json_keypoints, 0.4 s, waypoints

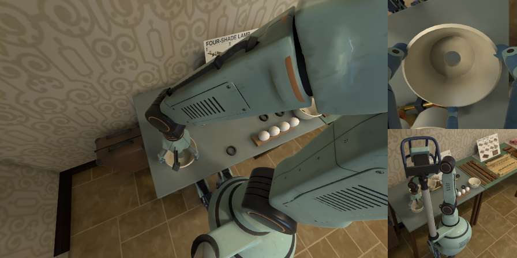R 211 177 141, -1 1 -100, 73 69 -1, 128, tips 0 -74 148, 60 35 147, -62 36 147. Base. Head -22 62. Camera 37 186 625, 44 -18 -88, -38 -93 0
{"arm": {"points": [212.9, 176.5, 260.9, 157.7, 126.6, 141.3, 264.8, 228.0, 140.5], "thumb": [0.0, -73.5, 147.6], "index": [60.4, 34.9, 146.9], "middle": [-62.2, 36.2, 147.0]}, "base": [0.0, 0.0, 0.000], "head": [-0.385, 1.080]}

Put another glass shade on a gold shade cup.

{"arm": {"points": [264.6, 61.4, 340.9, 220.2, 11.4, 221.3, 306.6, 111.9, 220.6], "thumb": [0.0, -38.1, 149.2], "index": [16.8, 9.7, 143.6], "middle": [-17.4, 9.9, 144.9]}, "base": [0.0, 0.1, 0.000]}
